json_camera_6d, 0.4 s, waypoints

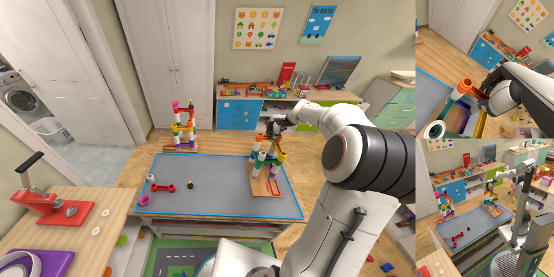R 378 -10 852, 0 73 68, 5 -68 73, 17, tips 22 47 176, 33 86 178, 9 86 177, -14 60 79, -31 60 72. Base. Camera 1633, 0 -74 -68
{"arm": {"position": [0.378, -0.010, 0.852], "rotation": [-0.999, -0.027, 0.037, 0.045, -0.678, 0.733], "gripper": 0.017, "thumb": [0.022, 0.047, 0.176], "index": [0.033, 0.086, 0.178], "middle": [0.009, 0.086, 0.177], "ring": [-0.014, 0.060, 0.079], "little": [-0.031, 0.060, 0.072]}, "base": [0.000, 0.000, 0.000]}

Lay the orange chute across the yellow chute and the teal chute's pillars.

{"arm": {"position": [0.378, -0.009, 0.852], "rotation": [-0.999, -0.034, 0.031, 0.046, -0.672, 0.740], "gripper": 0.018, "thumb": [0.022, 0.046, 0.176], "index": [0.033, 0.087, 0.178], "middle": [0.009, 0.087, 0.177], "ring": [-0.014, 0.060, 0.079], "little": [-0.031, 0.060, 0.072]}, "base": [0.000, 0.000, 0.000]}
